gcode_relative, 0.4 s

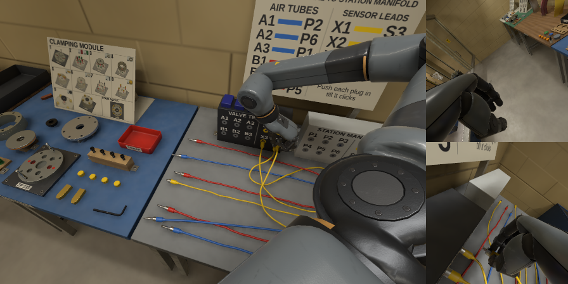R 352 -470 113, 5 -5 -100, -80 -60 -1, 7, tips 17 36 123, 25 59 124, 6 59 124, -14 43 56. L 246 523 510, 0 1 -100, -68 -73 -1, 22, tips 16 -28 124, 25 -66 124, 6 -66 124, -13 -40 66. Base. Head -35 48. Camera 115 -45 612, 55 -38 -74, -57 -82 0

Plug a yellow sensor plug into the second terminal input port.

T1 G91 G1 X18.3 Y-22.5 Z1.6 A0.1 B0.1 C0.6 S0.4
T2 G91 G1 X0.0 Y0.0 Z0.0 A0.0 B0.0 C0.0 S22.2
